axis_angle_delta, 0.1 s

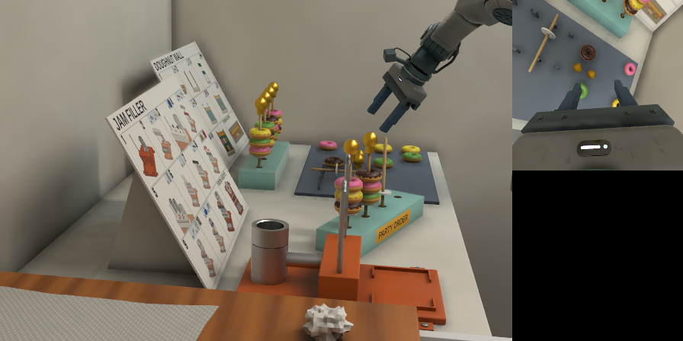R 463 -221 126, 49 -27 -83, 21 -89 42, 62. Base. Camera 923 1522 485, -9 -96 -27, -100 9 2

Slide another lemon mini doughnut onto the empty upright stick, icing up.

position: -2.0 -5.1 -1.1; rotation: 0.52 -0.19 -0.84 18.5
base: 0.0 0.0 0.0
